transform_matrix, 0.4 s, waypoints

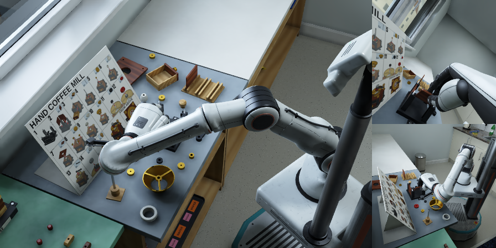R 502 366 143, 27 -51 -82, 35 -74 57, 2, tips 22 55 177, 34 78 178, 9 79 177, -15 61 79, -31 59 72. Base. Camera -440 979 1389, 52 -42 -74, -63 -78 -1
matrix: 0.899 0.348 0.266 0.502 0.438 -0.742 -0.508 0.366 0.021 0.573 -0.819 0.143; gripper: 0.002; thumb: 0.022 0.055 0.177; index: 0.034 0.078 0.178; middle: 0.009 0.079 0.177; ring: -0.015 0.061 0.079; little: -0.031 0.059 0.072
base: 0.000 0.000 0.000

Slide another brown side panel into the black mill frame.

matrix: 0.902 0.421 0.095 0.515 0.432 -0.889 -0.154 0.341 0.020 0.180 -0.983 0.147; gripper: 0.000; thumb: 0.024 0.069 0.173; index: 0.033 0.071 0.176; middle: 0.009 0.074 0.175; ring: -0.014 0.060 0.079
